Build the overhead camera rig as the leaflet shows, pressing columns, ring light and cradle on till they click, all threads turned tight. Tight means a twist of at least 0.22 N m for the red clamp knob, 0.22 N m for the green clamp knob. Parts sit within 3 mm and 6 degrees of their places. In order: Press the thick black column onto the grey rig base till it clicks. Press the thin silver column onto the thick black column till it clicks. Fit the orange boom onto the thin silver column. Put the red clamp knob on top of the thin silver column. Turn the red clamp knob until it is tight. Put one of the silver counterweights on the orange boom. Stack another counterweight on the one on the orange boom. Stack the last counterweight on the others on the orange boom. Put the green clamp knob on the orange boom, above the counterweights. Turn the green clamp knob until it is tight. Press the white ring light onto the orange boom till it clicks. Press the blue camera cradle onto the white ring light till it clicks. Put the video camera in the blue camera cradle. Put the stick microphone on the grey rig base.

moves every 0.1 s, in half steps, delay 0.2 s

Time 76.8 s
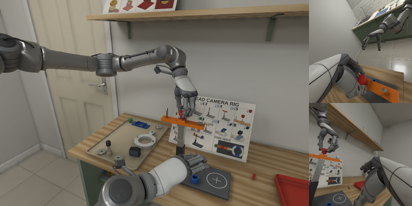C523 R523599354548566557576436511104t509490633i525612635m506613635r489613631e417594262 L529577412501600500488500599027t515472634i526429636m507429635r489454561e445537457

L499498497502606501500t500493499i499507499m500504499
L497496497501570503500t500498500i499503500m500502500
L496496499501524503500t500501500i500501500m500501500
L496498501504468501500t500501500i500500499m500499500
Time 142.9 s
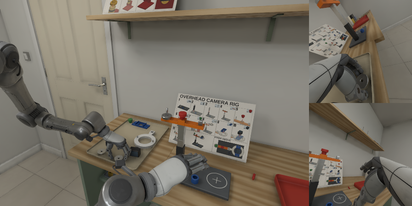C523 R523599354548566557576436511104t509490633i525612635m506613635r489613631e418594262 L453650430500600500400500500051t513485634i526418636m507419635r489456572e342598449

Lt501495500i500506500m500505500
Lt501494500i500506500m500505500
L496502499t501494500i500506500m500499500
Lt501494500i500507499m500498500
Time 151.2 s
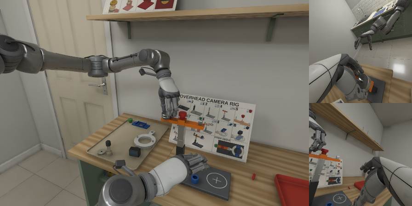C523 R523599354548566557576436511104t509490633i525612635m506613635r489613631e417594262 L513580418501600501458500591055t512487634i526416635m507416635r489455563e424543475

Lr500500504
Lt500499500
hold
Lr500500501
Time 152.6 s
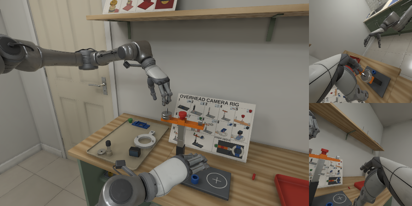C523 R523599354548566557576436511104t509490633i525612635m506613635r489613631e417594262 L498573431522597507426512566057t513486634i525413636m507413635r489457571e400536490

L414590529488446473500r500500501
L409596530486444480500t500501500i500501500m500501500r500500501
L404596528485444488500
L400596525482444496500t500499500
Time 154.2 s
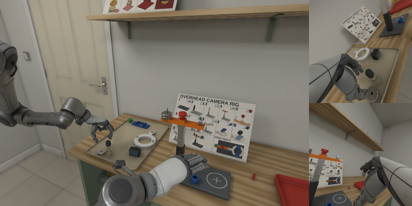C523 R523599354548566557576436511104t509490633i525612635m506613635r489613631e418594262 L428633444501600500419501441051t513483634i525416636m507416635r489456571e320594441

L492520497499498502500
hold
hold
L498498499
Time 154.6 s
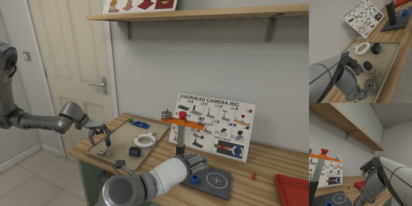C523 R523599354548566557576436511104t509490633i525612635m506613635r489613631e418594262 L427637444500600500420500440051t513483634i525416636m507416635r489456571e319594438

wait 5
L501500498
hold
hold
hold
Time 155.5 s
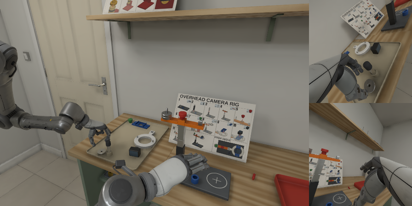C523 R523599354548566557576436511104t509490633i525612635m506613635r489613631e418594262 L427637444500600500420500440051t513483634i525416636m507416635r489456571e319595438

L498518499
L498538499
L496548499
L497548497
L499540497
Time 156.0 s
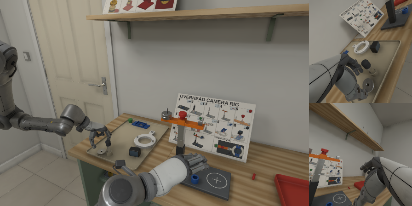C523 R523599354548566557576436511104t509490633i525612635m506613635r489613631e418594262 L427642444500600500420500440051t513483634i525416636m507416635r489456571e319595436

L498530499
L498514499
Lt500501500
L498502499
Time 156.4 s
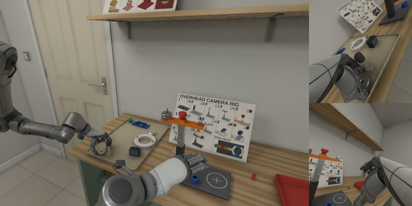C523 R523599354548566557576436511104t509490633i525612635m506613635r489613631e418594262 L427650444500600500420500440051t513482634i525416635m507416635r489456571e318596433

Lt500499500i500502500m500501500
Lt501496500i500505500m500505500
hold
Lt501495500i500505500m500505500
Lt501495500i500505500m500505500
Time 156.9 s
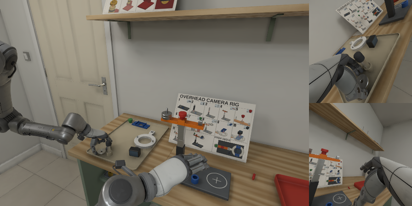C523 R523599354548566557576436511104t509490633i525612635m506613635r489613631e418594262 L427650444500600500420500440047t513481634i525417636m507420635r489456571e319596433

Li500506500m500505500
Lt500499500m500501500
Li500506500m500499500
Li500507500
hold
Li500509499
Li500509499
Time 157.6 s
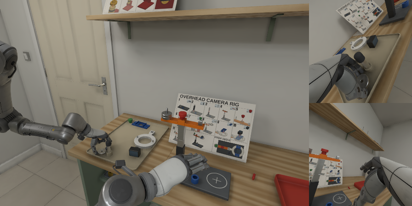C523 R523599354548566557576436511104t509490633i525612635m506613635r489613631e418594262 L428650444501600500420501440045t513481634i526419637m507421636r489456571e318596433

Li500510499
Li500508499
Li499509499
hold
Li499506499
Lt501493499m500503499
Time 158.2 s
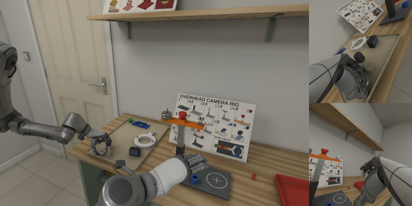C523 R523599354548566557576436511104t509490633i525612635m506613635r489613631e418594262 L428650444501600500420501440042t514480634i526424636m507422635r489456571e319596433

Lt501486498i499509498m500506498r500500497
Lt501482497i499511497m500508498
Lt501484497i499512497r500500497
Lt501484497i498513497m499509498r500500497
Lt501484497r500500497
Lt501484497r500500497
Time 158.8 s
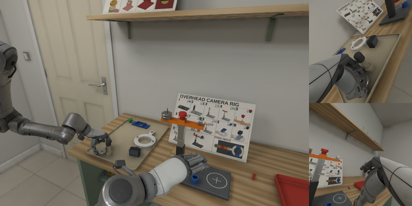C523 R523599354548566557576436511104t509490633i525612635m506613635r489613631e418594262 L428650444501600500420501440039t514478634i526424636m507422635r489456567e318596433

Lt501484496r500499497
L496500499t501484496r500499497
L497482501t500484496r500499497
L504464508501500498500t500484497e507494522
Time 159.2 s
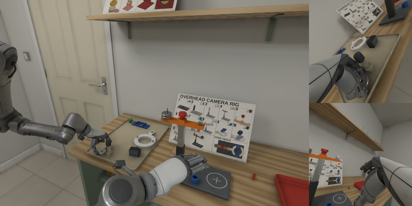C523 R523599354548566557576436511104t509490633i525612635m506613635r489613631e418594262 L427650444500600500420500440038t514478634i526425636m506423635r489455563e319596433

L531462532505504491500t500483497i499510498r500499498
L557472556509510486500t500488498i499508498m501505498
L571466558510512482500t500485497r500498499
L577450548514512477500t500483497i499509498m500506498
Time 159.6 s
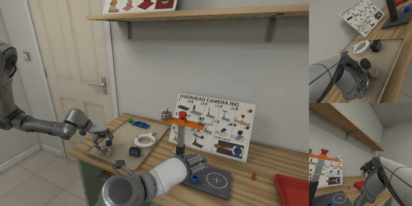C523 R523599354548566557576436511104t509490633i525612635m506613635r489613631e418594262 L436643453507600504418508444039t514479634i526426636m507424635r489454560e322595440

L574434532514512477500t500482497i499510498m500507498
L573424517514512477500t500482497e545502530
L569418507514510479500t500482497e550500532
L568416498512510483500t500482496
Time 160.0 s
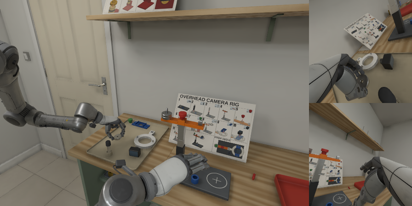C523 R523599354548566557576436511104t509490633i525612635m506613635r489613631e418594262 L451631459522597512416524452038t514479634i526426636m507423635r489453560e331595447

L567414491510510489500t500482496m499507498
L565412484509510493500t500482496
L564412475508510496500t500483496
L563412471504510499500t500483497e595484543
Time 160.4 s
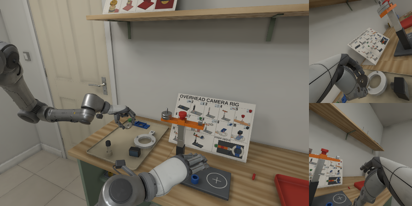C523 R523599354548566557576436511104t509490633i525612635m506613635r489613631e418594262 L468611458532593517415536461038t514479634i527426636m507423635r489453560e345595455

L564412467501510503500t500483497
L562416462499512508500t500483497
L562416456498512512500t500482496
L563416452497510516500t500482496
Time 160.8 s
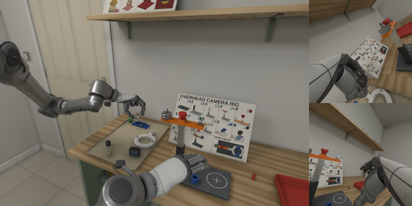C523 R523599354548566557576436511104t509490633i525612635m506613635r489613631e418594262 L482594450529594516411533469038t514479634i526426636m507424635r489453560e367591463

L563420448494510517500t500482496
L562424443492510518500t500482496
L561428439491510520500t500483497
L562434437491510520500t500483497
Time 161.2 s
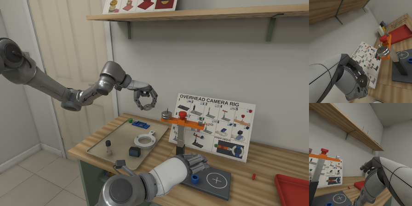C523 R523599354548566557576436511104t509490633i525612635m506613635r489613631e417594262 L494580441519598510406521473038t514479634i526426636m507424635r489453560e396583465

L556446437492510518500t500483497
L548456440493508514500t500482496
L539468448494506511500t500482496
L533480454495506509500t500482496
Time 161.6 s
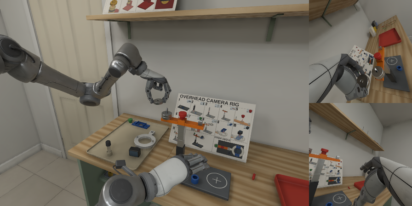C523 R523599354548566557576436511104t509490633i525612635m506613635r489613631e417594262 L507569428505600504402506479038t514479634i526426636m507424635r489453560e420574459

L525494464496506505500t499483497
L516504472497504503500t499483497
L508512484t499483497
L501516492t499482496
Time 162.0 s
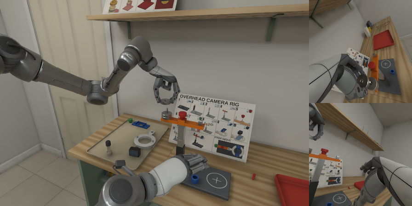C523 R523599354548566557576436511104t509490633i525612635m506613635r489613631e417594262 L513568419499600500401499483038t514479634i526426636m507424635r489453560e429571453

L497512497t499482496
L496504499t499482496
Lt499482496
Lt499483497
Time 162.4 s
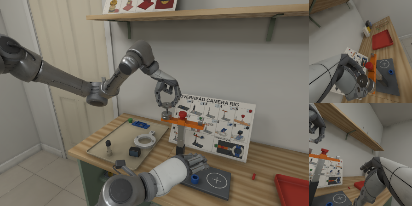C523 R523599354548566557576436511104t509490633i525612635m506613635r489613631e417594262 L513570419500600500401500483038t514479634i526426636m507424635r489453560e428572452

Lt499483497
Lt499483496
Lt499482496
Lt499482496
Lt499482497
L497496497t499483497
Lt499483497
Lt499482496
Lt499482496
Lt499482496
L497498497t499483496
L498504495499500497500t499483496
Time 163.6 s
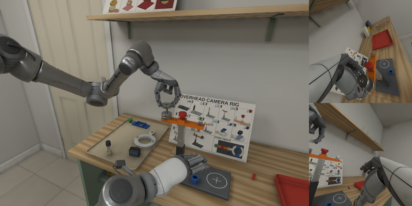C523 R523599354548566557576436511104t509490633i525612635m506613635r489613631e417594262 L513570419500600500401500483038t514479634i526426636m507424635r489453560e428572452

L498508495t499483496
L499510497t499482497
L499506497t499482497
Lt498482497
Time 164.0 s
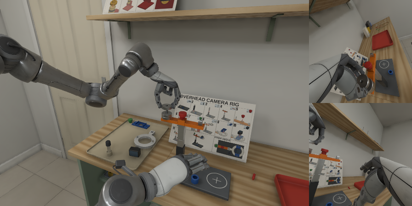C523 R523599354548566557576436511104t509490633i525612635m506613635r489613631e417594262 L513573418501600499401501483038t514479634i526426636m507424635r489453560e427574452

L497498497t498482496
Lt498482496
Lt498482496
Lt498483496i498510497
Lt498483496
L498504499t498483496
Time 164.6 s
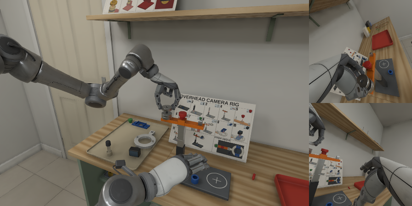C523 R523599354548566557576436511104t509490633i525612635m506613635r489613631e417594262 L513573418501600499401501483038t514479634i526426636m507424635r489453560e426574452

L498514499t498482497
L496520499t498482497e492506504
L496516499t498482497
L498510499t499491498i499505499m500503499
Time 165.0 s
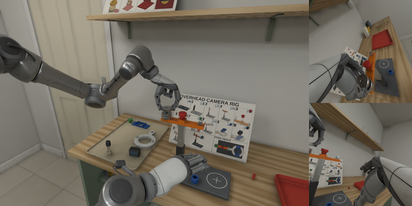C523 R523599354548566557576436511104t509490633i525612635m506613635r489613631e417594262 L513576418501600499401501483038t514479634i526426636m506424635r489453560e425575453

L499502497t500500499i500500501m500501500
Lt500501500i500499500m500499500
hold
Lt500500501i500499499m500498500
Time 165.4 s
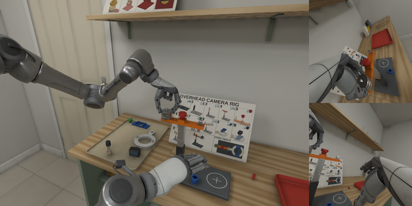C523 R523599354548566557576436511104t509490633i525612635m506613635r489613631e418594262 L513578419501600499401501483041t513481634i526425636m506423635r489453560e424576453

Lt500501500i500499500
Lt499504500i500495500m500495500
Lt499507499i500489500m500492500r500502505
Li500488500m500491500
Lt500503500r500501506
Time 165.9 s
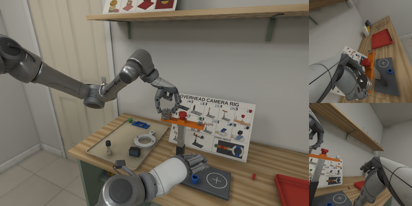C523 R523599354548566557576436511104t509490633i525612635m506613635r489613631e418594262 L513578419501600499401501483051t513485634i526420636m507418635r489454561e424576453

Lt500499500i500497500r500501506
Lr500501505
Lr500501504
Lr500501502
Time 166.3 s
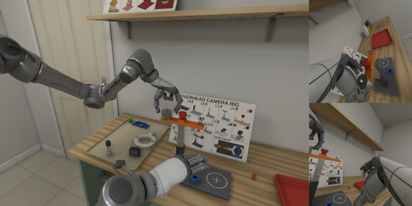C523 R523599354548566557576436511104t509490633i525612635m506613635r489613631e418594262 L513578419501600499401501483060t512488634i526412636m507412635r489455568e424576453

hold
hold
L497474497
L493454502
L479460531504502495500
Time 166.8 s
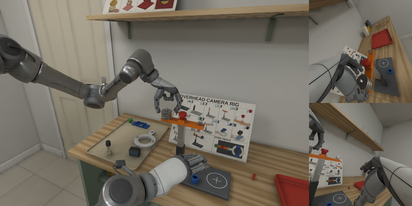C523 R523599354548566557576436511104t509490633i525612635m506613635r489613631e418594262 L513576419501600499401501483059t512487634i526412636m507412635r489457571e425575453

L462480561508504488500t500499500
L449506580512506483500i499501499m500501500
L445526587513506481500t500498500m500502500
L447536587515506480500t500496500i500502500
